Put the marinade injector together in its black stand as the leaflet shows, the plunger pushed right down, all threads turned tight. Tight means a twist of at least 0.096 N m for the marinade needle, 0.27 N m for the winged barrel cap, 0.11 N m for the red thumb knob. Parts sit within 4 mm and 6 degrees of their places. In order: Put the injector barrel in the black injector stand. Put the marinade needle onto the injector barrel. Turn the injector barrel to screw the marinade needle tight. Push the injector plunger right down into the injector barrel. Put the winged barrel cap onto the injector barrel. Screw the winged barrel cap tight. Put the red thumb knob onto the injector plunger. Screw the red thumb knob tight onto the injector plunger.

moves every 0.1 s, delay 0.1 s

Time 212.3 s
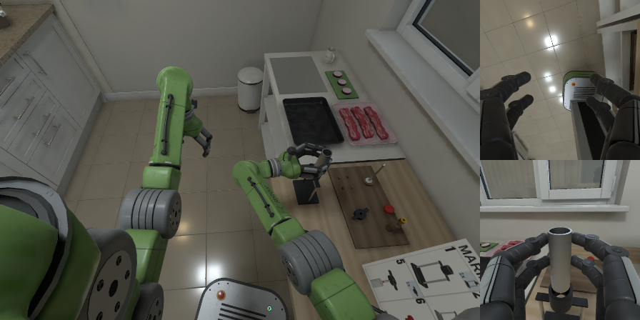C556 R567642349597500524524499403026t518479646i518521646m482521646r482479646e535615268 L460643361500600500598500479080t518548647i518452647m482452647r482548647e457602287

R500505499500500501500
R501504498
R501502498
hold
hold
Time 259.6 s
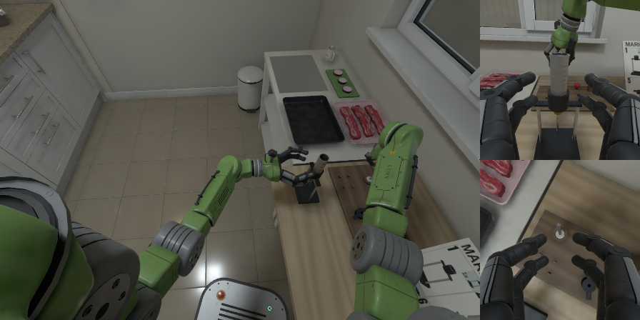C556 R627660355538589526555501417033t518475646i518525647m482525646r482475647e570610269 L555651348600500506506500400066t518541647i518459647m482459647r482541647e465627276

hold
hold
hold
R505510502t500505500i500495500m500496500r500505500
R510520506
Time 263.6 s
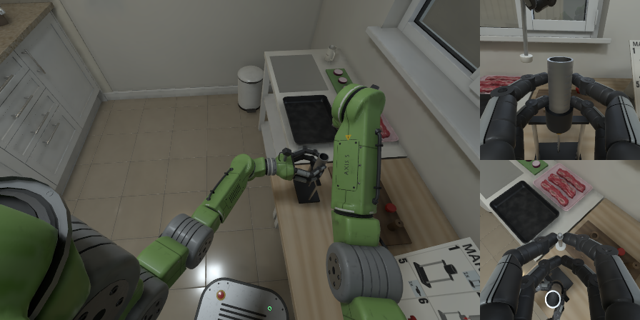C556 R578614359537578550580501440003t519491646i518511646m482507646r482495646e552600259 L566650349600500506506500400026t518520646i518478646m482479646r482521645e470626280

R466477462489488507500
R473486467489488506500
R484498480492492504500
R494505492
R499507497
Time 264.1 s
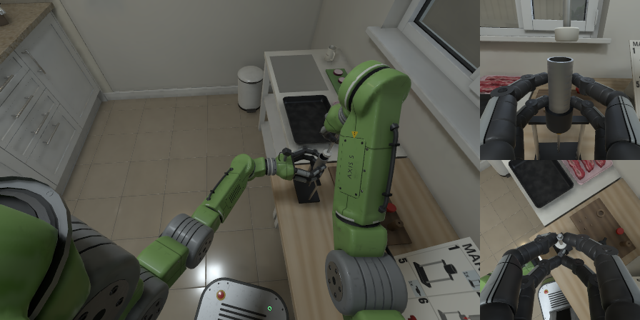C556 R565607344521588543590500455003t519491646i518511646m482507646r482495646e551601257 L566650349600500506506500400026t518520646i518478646m482479646r482521645e470626280

R500503499499500501500
hold
hold
hold
R499500499
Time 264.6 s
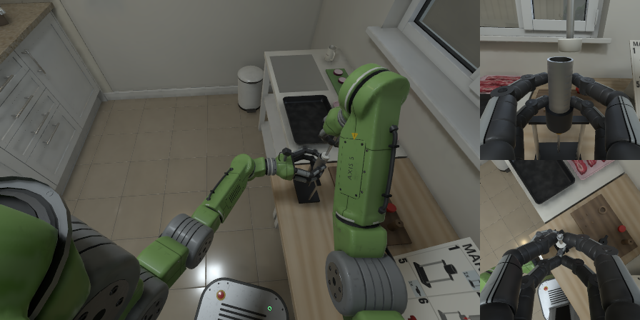C556 R565608344520588542590500455003t519491646i518511646m482507646r482495646e551601257 L566650349600500506506500400026t518520646i518478646m482479646r482521645e470626280

R499501500
R499502501
R500503502
R500502501
R500501500
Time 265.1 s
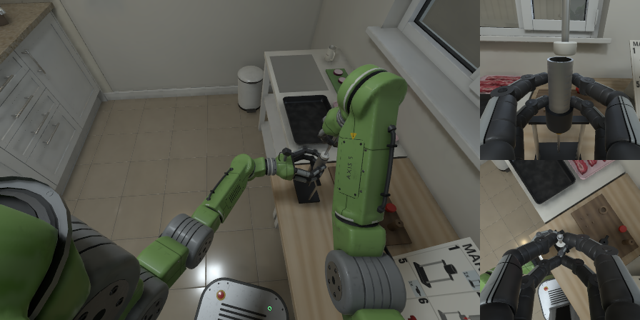C556 R565609345520589542589500455003t519491646i518511646m482507646r482495646e552601258 L566650349600500506506500400026t518520646i518478646m482479646r482521645e470626280

hold
hold
R499499499
hold
hold
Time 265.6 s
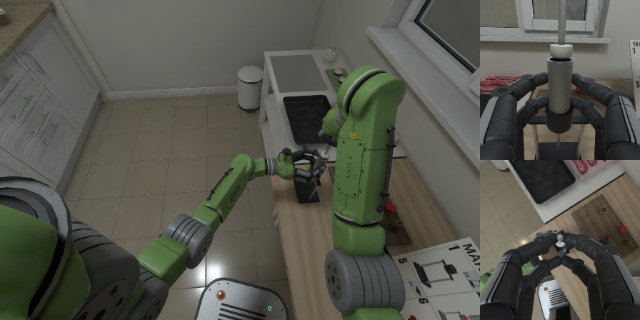C556 R565610345520588542589500455003t519491646i518511646m482507646r482495646e551602258 L566650349600500506506500400026t518520646i518478646m482479646r482521645e470626280

R499500500
hold
R499500500e500505505 Le500499501
R499501499e500506504
R500502499e500506503 Le500499501
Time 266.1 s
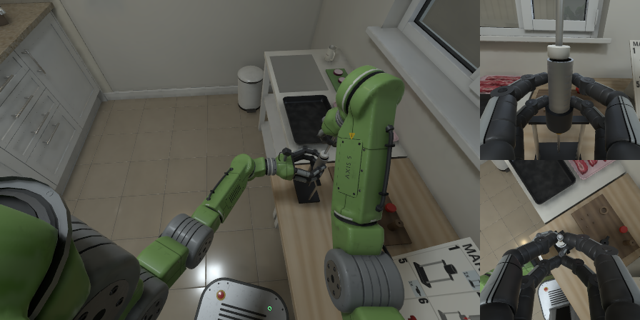C556 R565610345521588542589500455003t519491646i518511646m482507646r482495646e551603259 L566650349600500506506500400026t518520646i518478646m482479646r482521645e470626280

R500503499e500506502 Le500498501
R499502499
hold
hold
hold
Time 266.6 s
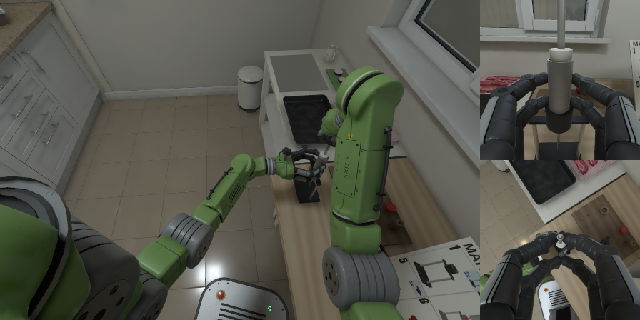C556 R565610346521588542589501455003t519491646i518511646m482507646r482495646e552604260 L566650349600500506506500400026t518520646i518478646m482478646r482521645e470625280

R500498499
R500495499
R500495499e500501505 Le500499501
R499496498e500503505 Le500498501
hold
hold
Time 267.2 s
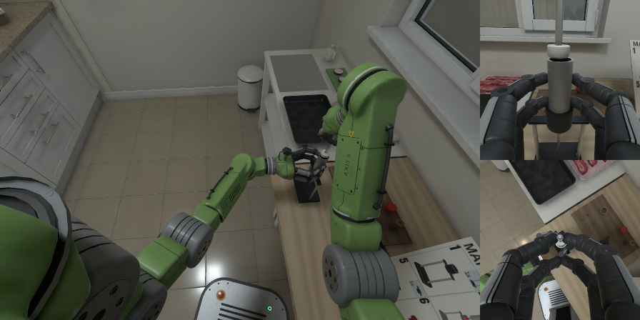C556 R565608345520588542589500455003t519491646i518511646m482507646r482495646e551604261 L566650349600500506506500400026t518520646i518478646m482478646r482521645e470625280

hold
R499500500 Lm500519493
R499501500
hold
R500501499
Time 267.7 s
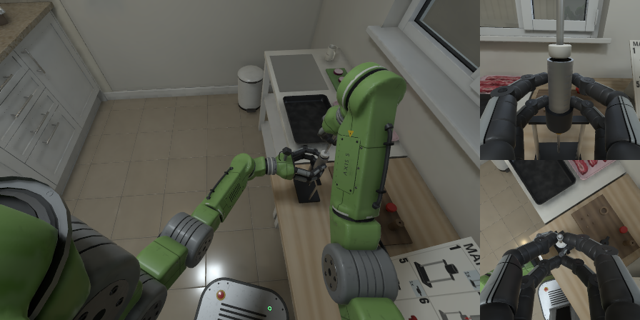C556 R565609346520588542589500455003t519491646i518511646m482507646r482495646e551604261 L566650349600500506506500400026t518520646i518478646m482479646r482521645e470625280

R500502499
R499503499
R499502499
hold
hold
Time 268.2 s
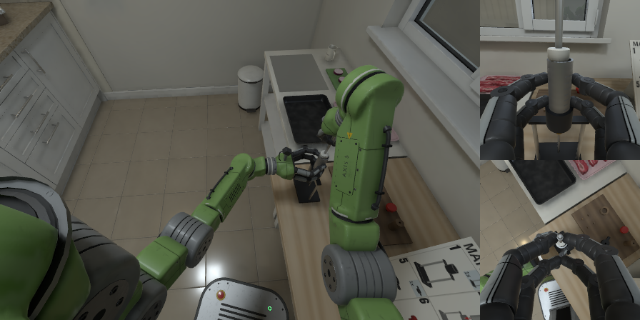C556 R565610346521588542589501455003t519491646i518511646m482507646r482495646e552605261 L566650349600500506506500400026t518520646i518478646m482479646r482521645e470625280

R499498499
R499495499
R500495499
R500496498
hold
hold
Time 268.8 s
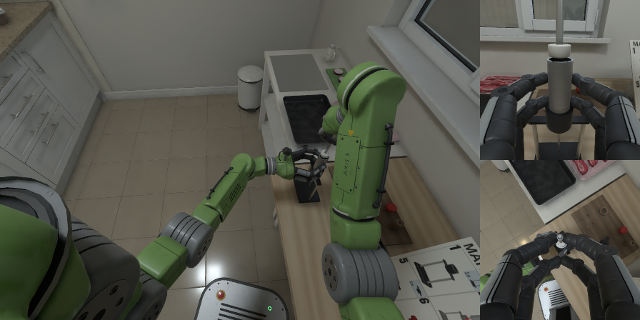C556 R565609346520588542589500455003t519491646i518511646m482507646r482495646e551604261 L566650349600500506506500400026t518520646i518478646m482479646r482521645e470625280

hold
R499500498
R499501497
hold
R499501498
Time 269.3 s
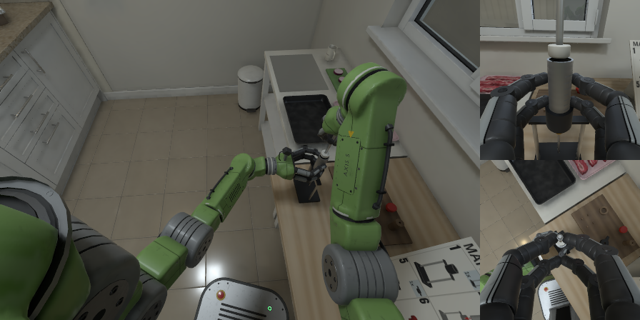C556 R565609345520588542589500455003t519491646i518511646m482507646r482495646e551604260 L566650349600500506506500400026t518520646i518478646m482479646r482521645e470625280

R499502499
R499503499
R499502499
hold
hold
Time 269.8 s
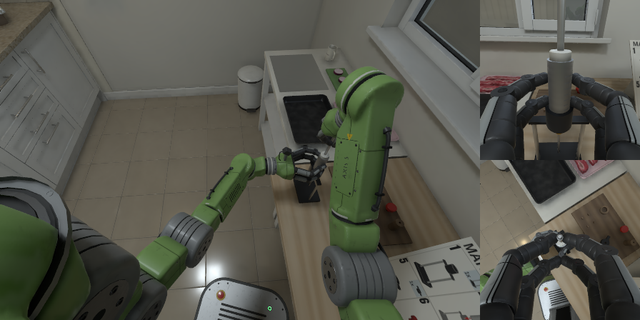C556 R564611345520588542590500455003t519491646i518511646m482507646r482495646e551605260 L566650349600500506506500400026t518520646i518478646m482479646r482521645e470625280

hold
R500504499
R500511499
R500518499
R499523499
R499528498
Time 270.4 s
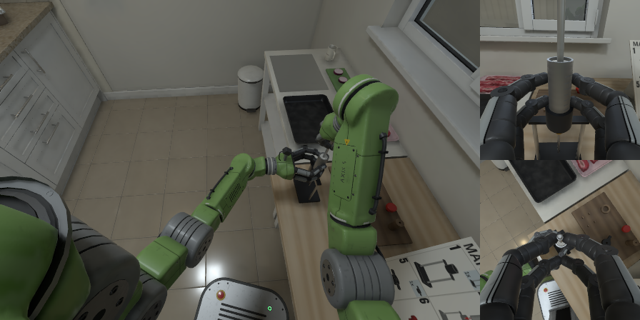C556 R565618345520588542589500455003t519491646i518511646m482507646r482495646e551610258 L566650349600500506506500400026t518520646i518478646m482479646r482521645e470625280

R499531498
R500529499
R500524499
R499517499
R499512499
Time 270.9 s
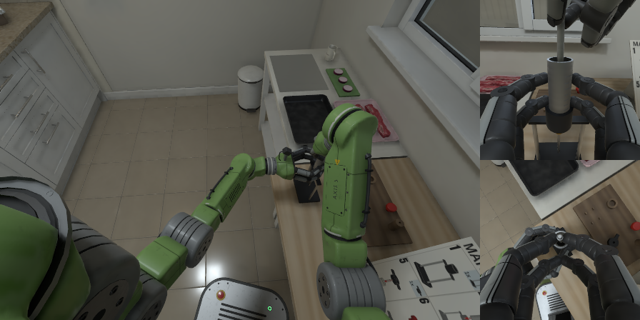C556 R565632345520588542589500455003t519491646i518511646m482507646r482495646e551618254 L566650349600500506506500400026t518520646i518478646m482479646r482521645e470625280

R499507499
R499503498
hold
hold
hold
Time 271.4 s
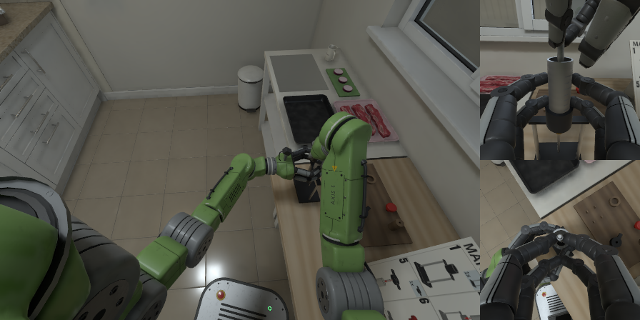C556 R565634345520588542590500455003t519491646i518511646m482507646r482495646e551619253 L566650349600500506506500400026t518520646i518478646m482479646r482521645e470625280

R500500499500499500500t500503499i500496499m500496499r500504499
Rt500499500i500499500m500499500r500501500
Ri500501500m500501500r500499500
Rt500498500i500502500m500502500r500499500
Rt500498500i500503500m500502500r500498500
Rt500497500i500503500m500503500r500497500
Rt500492500i500508500m500509500r500488500
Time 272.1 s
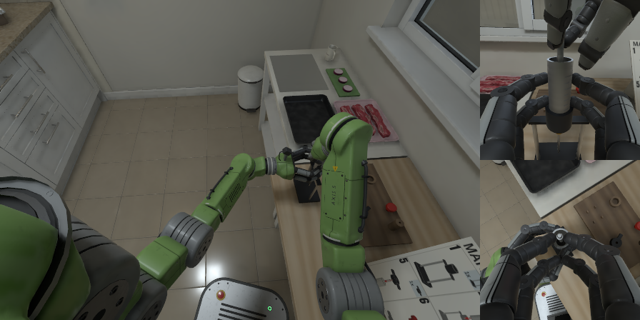C556 R565634345520588542590500456010t519487647i518514646m482510647r482493647e552619253 L566650349600500506506500400026t518520646i518478646m482479646r482521645e470625280

Rt500492500i500509500m500511500r500487500
Ri500506500r500489500
Rt500497500i500502500
R499499499
R498496498t500494500i500506500m500507500r500493500
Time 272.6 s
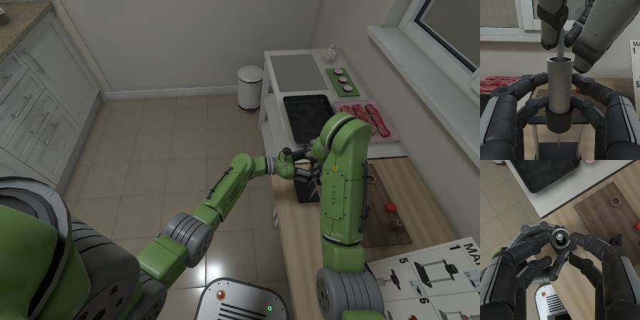C556 R565634345520588542590501456026t519479647i518521646m482521647r482479647e552619253 L566650349600500506506500400026t518520646i518478646m482479646r482521645e470625280

R497491495t500488500i500511500m500512500r500488500
R496482491t500484500i500516500m500516500r500484500
R496476486499500501500t500484500i500516500m500516500r500484500
R513485479496506503500t500490500
R533502475492513504500
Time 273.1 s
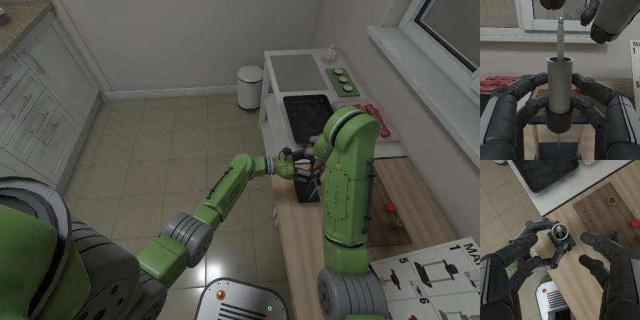C556 R568627338520590538587501451065t519459647i518540647m482540647r482460647e552615252 L566650349600500506506500400026t518520646i518478646m482479646r482521645e470625280

R546522477489517506500r500497500
R551537482489517507500
R551545486490516508500i500501500
R548547488491515508500
R546549488491514508500
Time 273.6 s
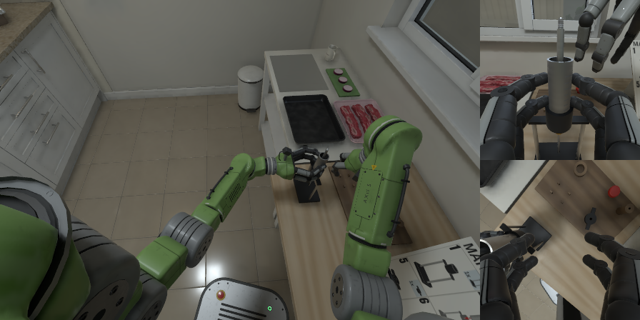C556 R591645330515597517571501430067t519458647i518542647m482542647r482458647e559617253 L566650349600500506506500400026t518520646i518478646m482479646r482521645e470625280

R544551489492514508500
R542553490493513508500
R538554491494511508500
R529551494495509506500
R519546496497506504500
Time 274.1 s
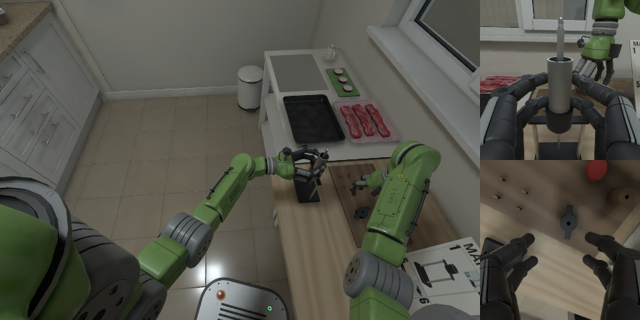C556 R611674325501600501554500416067t519458647i518542647m482542647r482458647e570622260 L566650349600500506506500400026t518520646i518478646m482479646r482521645e470625280

R509532497499503502500
R502517498 L499499499500500499500
R499506499
R499502500
R499500500501500499500
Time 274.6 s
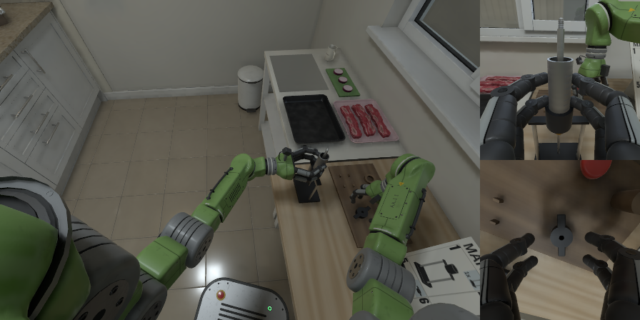C556 R614684325499600500552500415067t519458647i518542647m482542647r482458647e572624261 L566650349600500506506500400026t518520646i518478646m482479646r482521645e470625280

hold
hold
hold
R501510499t500505500i500495500m500495500r500505500
R503520498500501500500t500511500i500489500m500489500r500511500
R503522497t500512500i500488500m500488500r500512500
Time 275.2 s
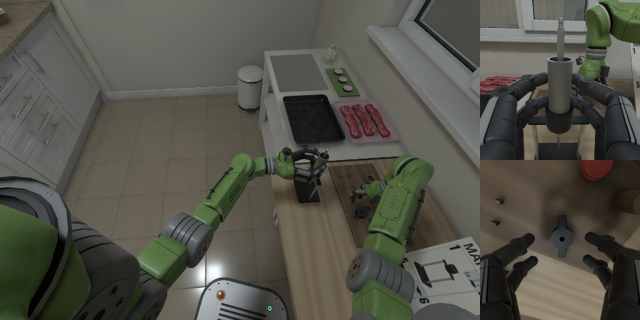C556 R615687325500600500552500415063t519461647i518540647m482540647r482460647e572625260 L566650349600500506506500400026t518520646i518478646m482479646r482521645e470625280

R501517498t500512500i500488500m500488500r500512500
R499510499t500513500i500488500m500487500r500512500
R499504499t500513500i500488500m500487500r500513500
Rt500506500i500489500m500494500r500511500
Rt500505500i500495500m500493500r500506500
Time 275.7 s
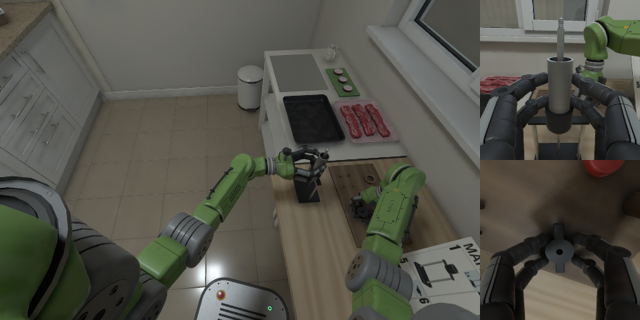C556 R615693324500600500551500414022t519481647i518520647m482520647r482480647e572627260 L566650349600500506506500400026t518520646i518478646m482479646r482521645e470625280

Rt500502499i500499499m500496499r500502499 Lt500489496i500519493m500519492r500484495
Rt500508497i500491497m500488496r500510496
Rt500513495i500482493m500480492r500518493
Rt500515494i500479491m500477490r500521491
Rt499515493i500480491m500478490r500520491
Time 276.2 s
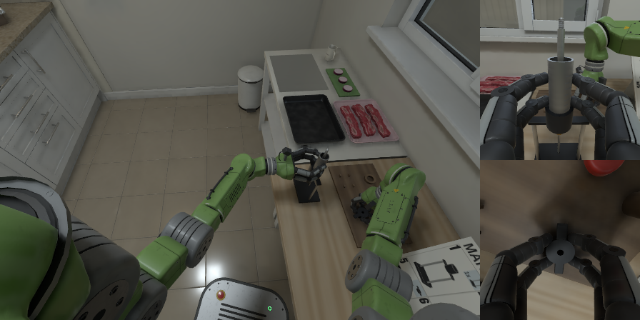C556 R615693324500600500551500414015t519484646i518516645m482517646r482484646e572627260 L566650349600500506506500400026t518521646i518479646m482479645r482521646e470625280

R499495500t499514494i500484493m500480491r500517492
R499489500t499513495i500484494m500481492r500517493
R498478503500500499500
R495467509501501498500
R490459522502502497500
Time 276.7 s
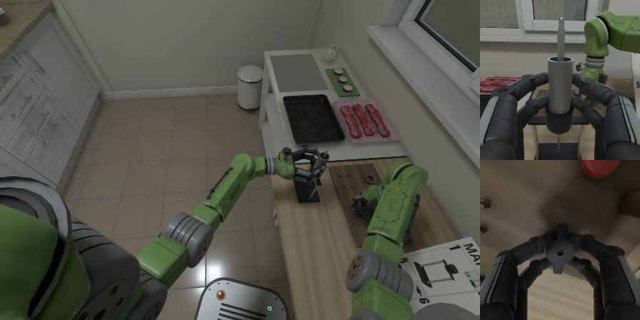C556 R615687325501600501551500414016t520485646i518517646m482517646r482484646e571625261 L566650349600500506506500400026t518521646i518479646m482479645r482521646e470625280

R484455534502502495500
R480454542503502494500
R477456542503503495500t498512496i500484494m500482493r500516494
R475457541503503495500
R473457539503503495500t498511495i501485494m501483493
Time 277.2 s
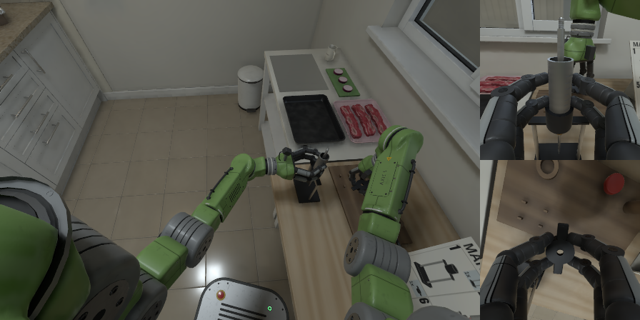C556 R604662347511599506547500412016t519484647i518517646m482517646r482483646e569616273 L566650349600500506506500400026t518521646i518479646m482479645r482521646e470625280

R470456536503503496500t499511495i501486494m501484493r501515494
R467455533502503496500t499510495i501487495m501485494r501514495
R463455527501503497500i501487495m501485494r501514495
R460454521501503499500t499511495i501485494m501483493r501515494
R457454511500503501500t499513495i501483493m501481492r501518493
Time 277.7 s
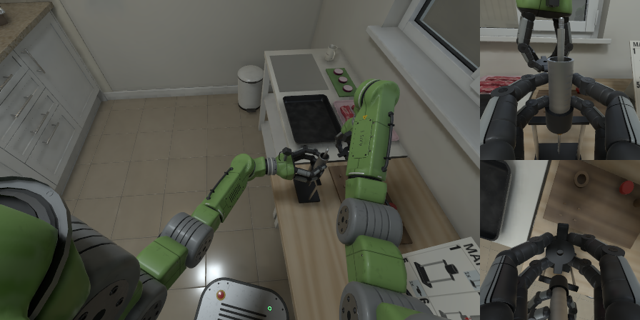C556 R587639363517598508541500409016t519484646i518517646m482517646r482483646e562602286 L566650349600500506506500400026t518521646i518479646m482479645r482521646e470625280

R456455501499503503500t499514494i501481492m501479491r501519492
R457461488498503505500t499515494i501481492m501479491r501520492e485465496 Le501501502
R460468478497503507500t499514494i501481492m501479491r501520492
R465476471497502508500i501482492m501479491 Lt500488496i500518494m500518494r500482494
R471486467496502508500i501482492m501480491r501519492
